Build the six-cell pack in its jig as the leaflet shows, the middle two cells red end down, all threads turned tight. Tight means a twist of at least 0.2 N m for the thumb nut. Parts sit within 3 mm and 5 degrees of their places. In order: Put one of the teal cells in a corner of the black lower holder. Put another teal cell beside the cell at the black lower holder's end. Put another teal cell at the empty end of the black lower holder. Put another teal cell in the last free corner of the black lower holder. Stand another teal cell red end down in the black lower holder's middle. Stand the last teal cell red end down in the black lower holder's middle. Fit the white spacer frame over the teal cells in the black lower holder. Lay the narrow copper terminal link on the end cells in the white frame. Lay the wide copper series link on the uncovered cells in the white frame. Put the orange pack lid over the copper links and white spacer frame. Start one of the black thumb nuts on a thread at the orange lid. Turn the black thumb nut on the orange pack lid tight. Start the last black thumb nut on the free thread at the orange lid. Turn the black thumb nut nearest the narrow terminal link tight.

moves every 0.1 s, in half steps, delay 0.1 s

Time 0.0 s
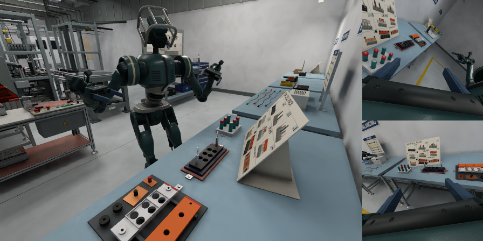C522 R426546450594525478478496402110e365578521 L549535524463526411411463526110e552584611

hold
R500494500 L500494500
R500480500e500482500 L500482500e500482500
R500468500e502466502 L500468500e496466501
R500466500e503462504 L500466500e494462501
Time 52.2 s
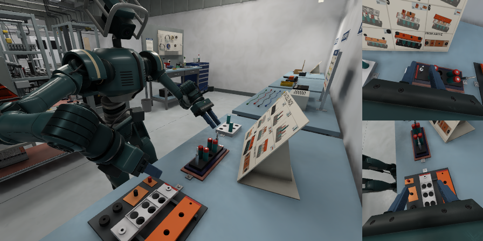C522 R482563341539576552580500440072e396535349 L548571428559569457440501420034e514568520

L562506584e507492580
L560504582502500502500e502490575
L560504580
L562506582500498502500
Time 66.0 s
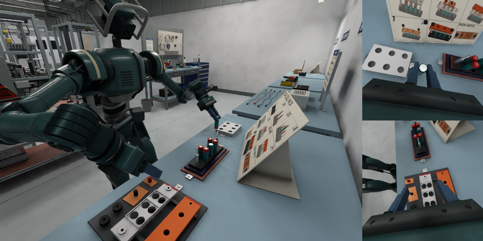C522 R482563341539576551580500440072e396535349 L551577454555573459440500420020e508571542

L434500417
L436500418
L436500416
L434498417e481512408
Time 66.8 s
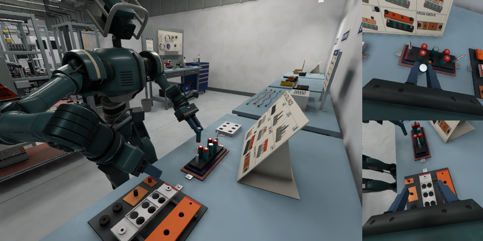C522 R482563341539576551580500440072e396535349 L525578417555573460440501420020e503575503

L516500442
L536500455
L535504471
L525508483
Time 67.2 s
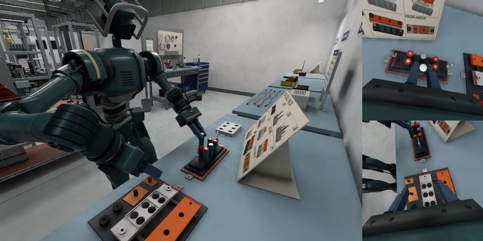C522 R482563341539576551580500440072e396535349 L530578407555573459440500420020e504571496

L513510492500500498500
L504508497
L500506500
hold
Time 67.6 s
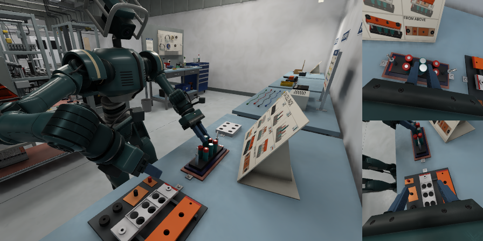C522 R482563341539576552580500440072e396535349 L532580406556572459440501420020e504570496

hold
hold
L500502500
hold
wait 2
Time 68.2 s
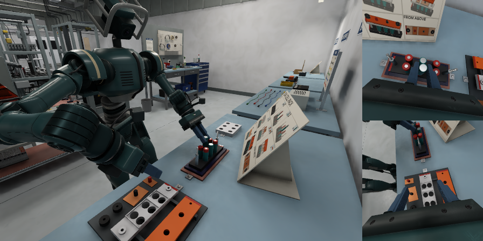C522 R482563341539576552580500440072e396535349 L532580406556573459440501420020e503571496

L500504500
L502510498500500502500
L502512498
L502512500
L500514500
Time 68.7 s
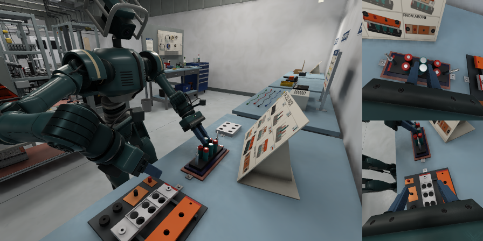C522 R482563341539576552580500440072e396535349 L532582405555573459440500420020e503571496

L500514500
L500516500
L500516500
L500510502
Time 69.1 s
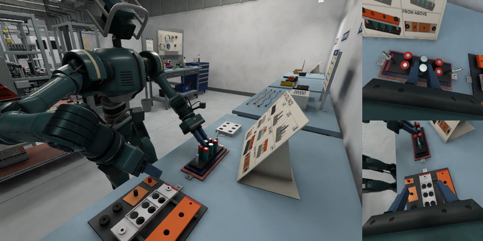C522 R482563341539576552580500440072e396535349 L532586405555573460440500420020e502572497

hold
hold
hold
R500512498 L500500500500500500510
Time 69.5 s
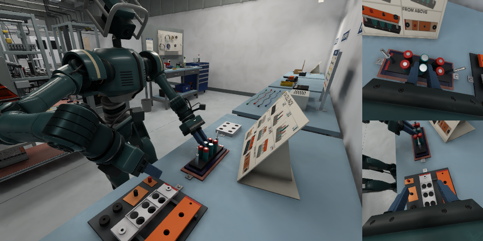C522 R482563341539576552580500440072e396535349 L532587406555573459440500420020e502572498

R499526496 L500498500500500500508
R499540496 L500488500
R499548494498500498500 L500470500
R497552494 L501444506e508486486
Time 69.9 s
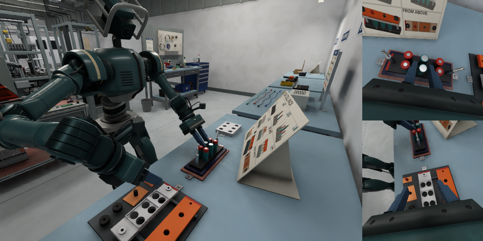C522 R481571340539576551580500440072e395537349 L532584406555573459440500420028e503571497

R497552494 L501426518498504500500e515484495
R497552494500502500500 L507442548494514503500e522500543
R499550494 L515468579489524504500e523516593
R499540496 L516492595486528503500e516524627
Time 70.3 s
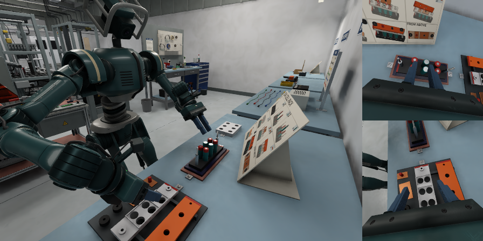C522 R481582339540576551579499439072e395541350 L534571416549571450432495426028e507571506

R499530496 L514504599484530503500e506518641
R499518496 L513508601485530505500e498508651
R500510500 L512506599487530505500e489492649
R500506500 L513506593486528503500
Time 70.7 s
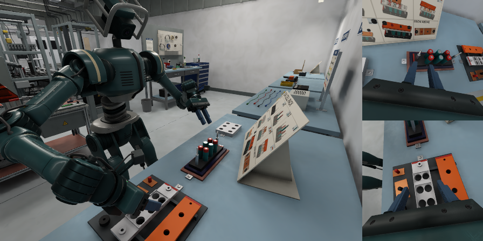C522 R481587338540577551579499439072e396542351 L536572438534566433418486445028e507573538

L511504579488522502500e491460626
L507504558492516501500e500452600
L505502536494512503500
L502502520
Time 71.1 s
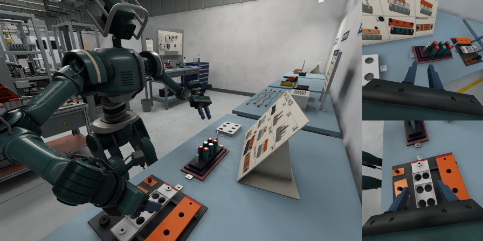C522 R481587338540577551579499439072e396542351 L538572451524561424411481458028e506564560

L502502512498502500500
L501500506
L501500504500502500500
hold
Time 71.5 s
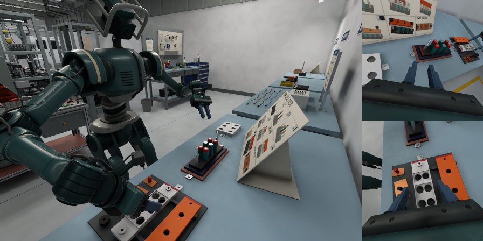C522 R481587338540577551579499439072e396542351 L538572453522560423411481459028e505563563

hold
hold
R503508504500500500493
R505516507
R505526507500502500500
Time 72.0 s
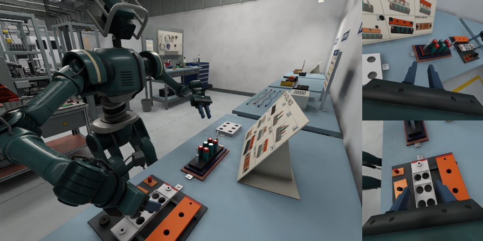C522 R481589339540577551579499439065e396543351 L538572453522560423411481459028e505563563

R503532506
R501528504
R500522500
R500512500
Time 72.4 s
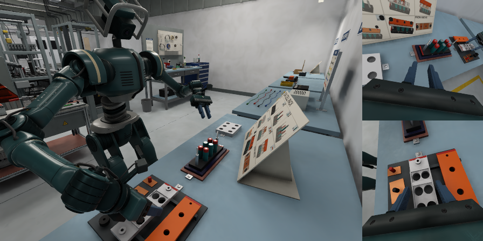C522 R482595339540577550579499438065e397545352 L538572453522560423411481459028e505563563

hold
R500500500
R500500500500500500480
hold
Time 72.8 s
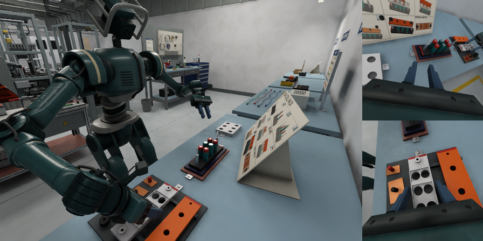C522 R482596339540577550579499438060e397545352 L538572453522560423411481459028e505563563

hold
hold
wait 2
R500486500
R500468500
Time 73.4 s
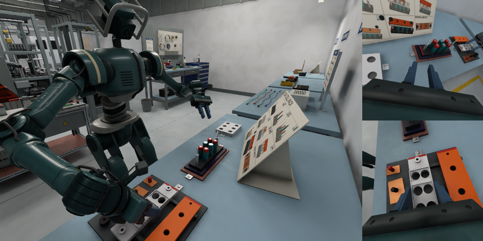C522 R482595340540577550579499438056e396545352 L538572453522560423411481459028e505563563

R502442500
R503418504
R510404512
R521406527
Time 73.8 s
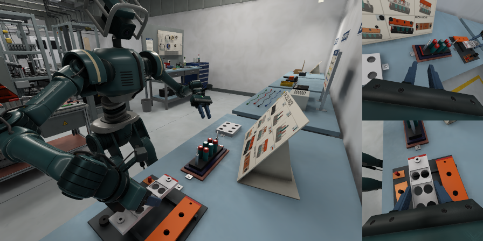C522 R482581340540577550579499438056e395540350 L538572453522560423411481459028e505563563

R537418548
R551440566500498500500
R559466576
R564484582
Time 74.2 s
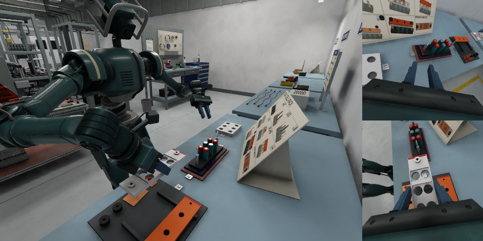C522 R491565352540577550579499439056e402539349 L538572453522560423411481459028e505563563

R564494584
R567498585
R566500583
R564500584502498500500
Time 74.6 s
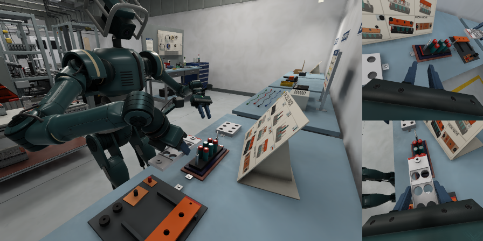C522 R506564370540577550579499439056e414543352 L538572453522560423411481459028e505563563

R565500586
R567500585
R566498583500500500500
R564500582
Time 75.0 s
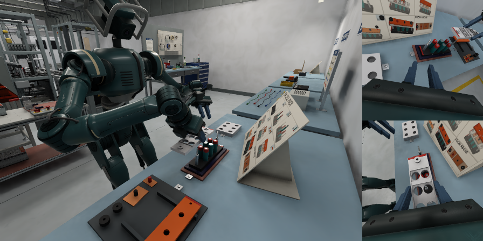C522 R521564389539577551580500440056e430546357 L538572453522560423411481459028e505563563

R556508573
R546518561
R527524536
R510524512
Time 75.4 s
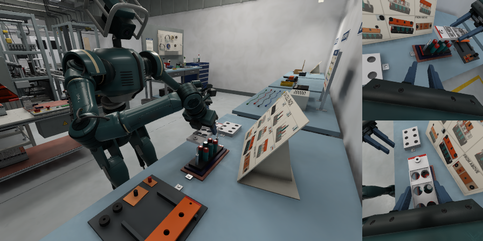C522 R532567404539577551580500440056e440548363 L538572453522560423411481459028e505563563

R502520502
R500512500
R498506500
hold
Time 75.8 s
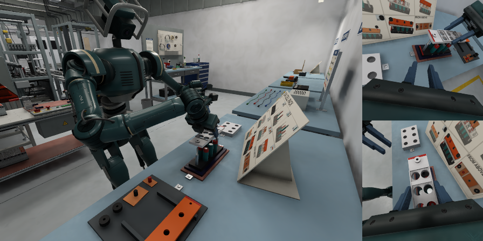C522 R533571405539577551580500440056e440549363 L538572453522560423411481459028e505563563

R500502500
hold
hold
hold
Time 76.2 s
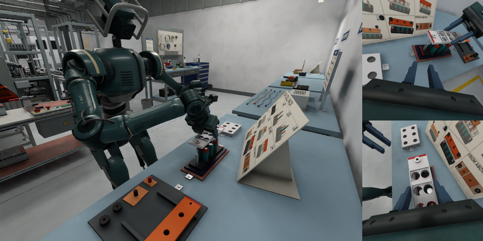C522 R533571405539577551580500440056e440549363 L538572453522560423411481459028e505563563

hold
R502506498
R503514495500502498500
R501516496
R500512498
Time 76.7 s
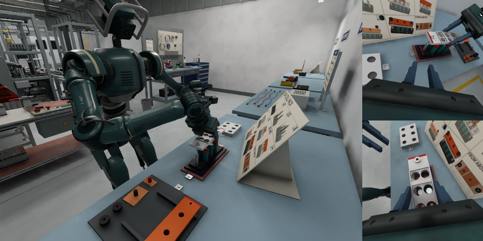C522 R533574404540576551579499439056e439550364 L538572453522560423411481459028e505563563

R500514500
R500518500
R500524500
R500526500
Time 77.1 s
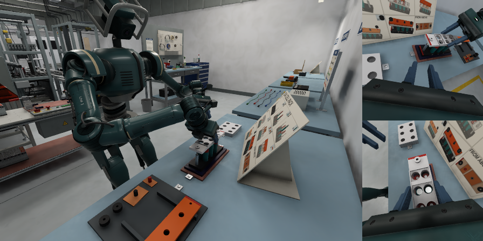C522 R533578404540576550579499439056e438552364 L538572453522560423411481459028e505563563

R500524500
R500518500
R500510500
hold
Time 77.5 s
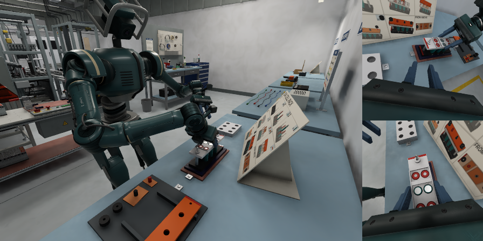C522 R533582404540576551579499439056e438553365 L538572453522560423411481459028e505563563

hold
R500500500500500500511
hold
hold
hold
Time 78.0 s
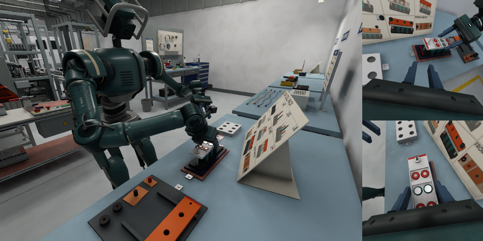C522 R533582404540576551579499439067e438553365 L538572453522560423411481459028e505563563

R500494500
R500484500
R495464497
R486442490
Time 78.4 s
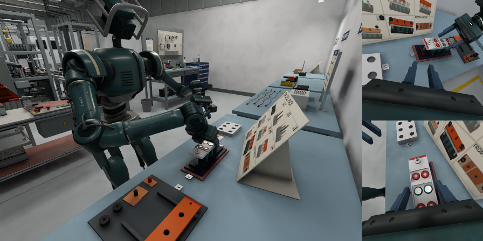C522 R533579404540576551579499439067e438552364 L538572453522560423411481459028e505563563

R465440478500502500463
R440462462
R422486451502502500500
R415498447504504497500
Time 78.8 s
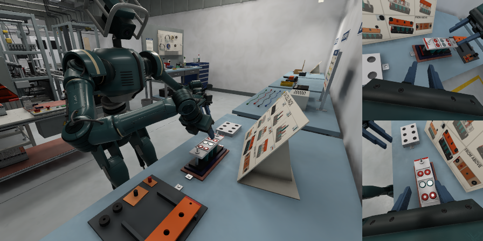C522 R523569398541576550578499438052e427548357 L538572453522560423411481459028e505563563

R415504447
R415506449502502500500
R417506448502502500500
R415506447502502500500
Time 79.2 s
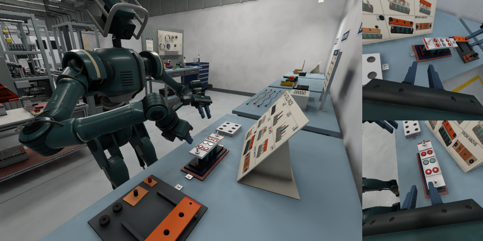C522 R504570386543575550577498436030e405545352 L538572453522560423411481459028e505563563

R415508447502502500500
R417510446504504499500
R421524450
R433548458502502500500
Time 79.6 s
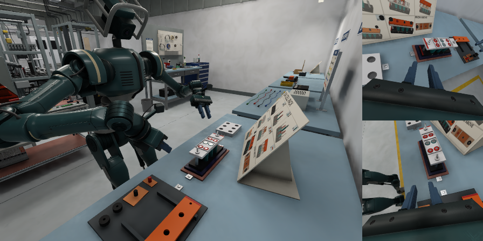C522 R488571375545574550575499434030e388537351 L538572453522560423411481459028e505563563

R452564470
R474568482
R491558494500500500500
R496540499
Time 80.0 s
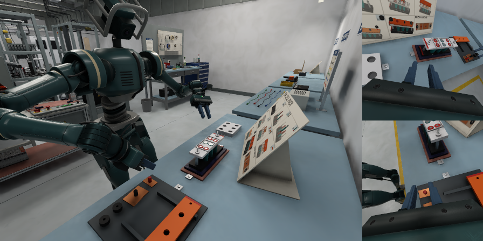C522 R477585368546573550574499433030e379533352 L538572453522560423411481459028e505563563

R498524500
R500512500
R502506500
R500504500
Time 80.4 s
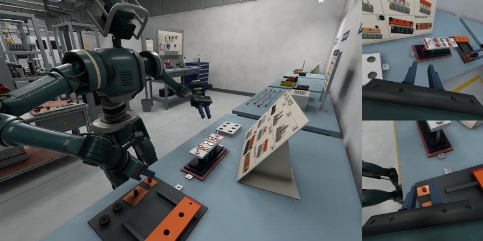C522 R477590368546573550574499433030e379534352 L538572453522560423411481459028e505563563

hold
R500500500
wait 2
R503506504500500500493
R503514506
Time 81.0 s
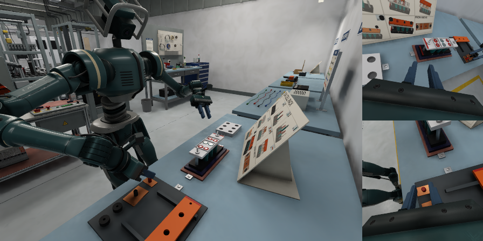C522 R477591368546573550574499433030e379535352 L538572453522560423411481459028e505563563

R503522506500502500500
R503530506
R503528504
R500520500
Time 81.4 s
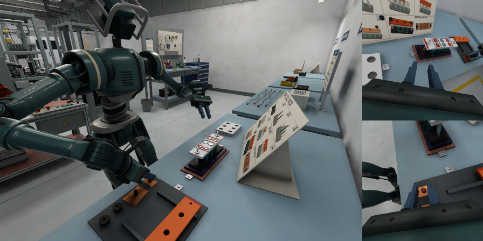C522 R478596370546573550574499433023e380538353 L538572453522560423411481459028e505563563

hold
R500502500
R500500500498500500477
hold
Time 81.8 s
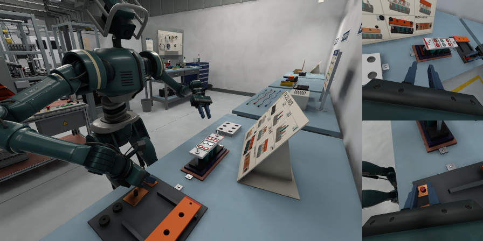C522 R478598370546573550574499433023e380538353 L538572453522560423411481459028e505563563

hold
hold
hold
hold
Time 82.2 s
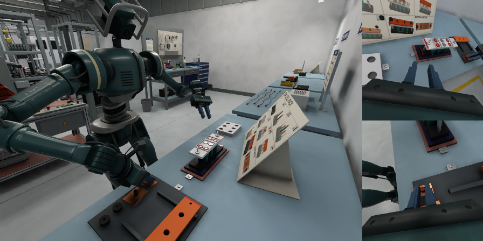C522 R478598369546574549574499433012e380538353 L538572453522560423411481459028e505563563

R500488500
R500470500
R502446500
R502424502
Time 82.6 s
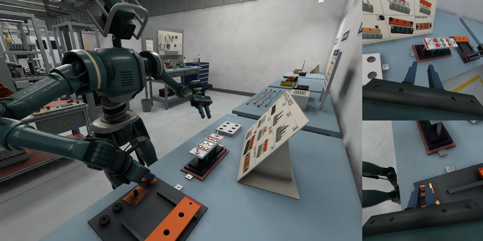C522 R478591369546574549574499433012e379535352 L538572453522560423411481459028e505563563

R510410508
R523406516
R544418528
R561434542
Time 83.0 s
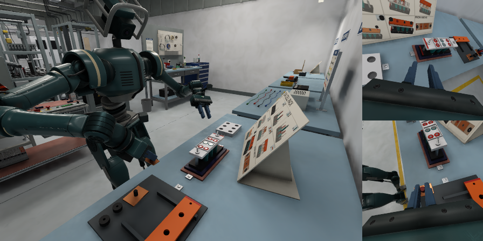C522 R483572373546574549574499433012e382533351 L538572453522560423411481459028e505563563

R575458551
R582480556
R586492557
R586496559
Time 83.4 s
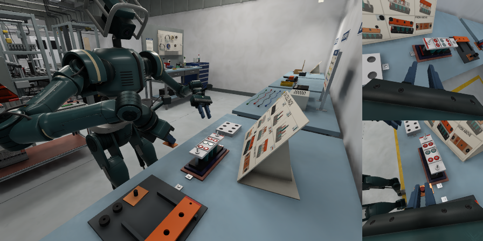C522 R500566385546574550574499433012e403544351 L538572453522560423411481459028e505563563

R584500558500498500500
R584500558
R586500557
R586500557
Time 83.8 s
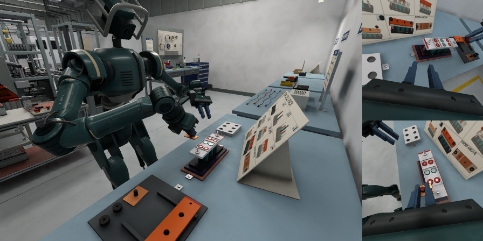C522 R519566398545574550575500434012e424549356 L538572453522560423411481459028e505563563

R586500557
R581504554
R565520543
R544534530
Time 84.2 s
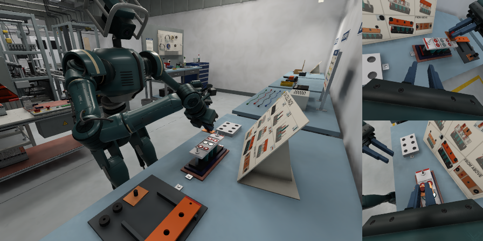C522 R537567410545574550575500434012e442549365 L538572453522560423411481459028e505563563

R523536514
R507530503
R500520498
R498512498
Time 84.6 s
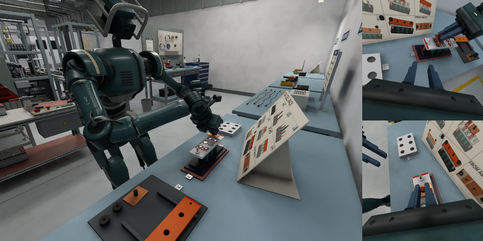C522 R540574412545574550575499433012e444552367 L538572453522560423411481459028e505563563

hold
R500502500
R500502500
hold
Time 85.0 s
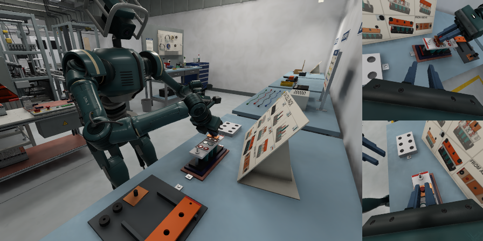C522 R539574412545574550575499433012e443552367 L538572453522560423411481459028e505563563

hold
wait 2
R498504498499500506500
R498506498496500513500
R498504500497500515500
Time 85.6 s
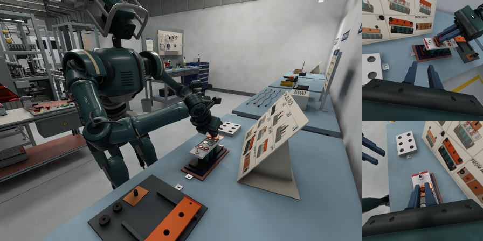C522 R539575412543575550575501433012e445551368 L538572453522560423411481459028e505563563

R498504500496500513500
R498508500496500511500
R500510500498500509500
R504506501499500504500
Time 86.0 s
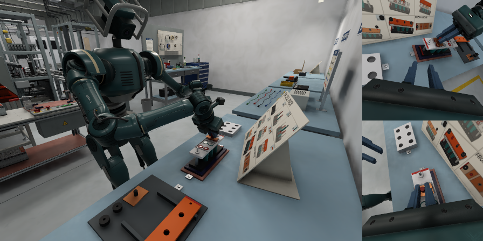C522 R539577412536580547574506433012e448549369 L538572453522560423411481459028e505563563

R506502501
R506502501500500498500
R504502501501500494500
R500502500504500489500
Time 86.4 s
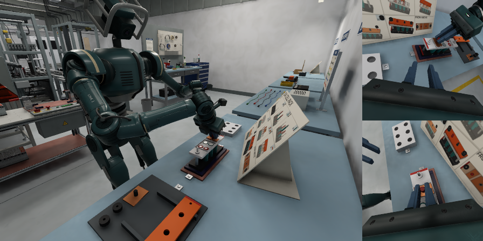C522 R540577412536581547574506433012e448549370 L538572453522560423411481459028e505563563

R498502498505500485500
R498502498505500483500
R498502498504500487500
R498502500503500493500
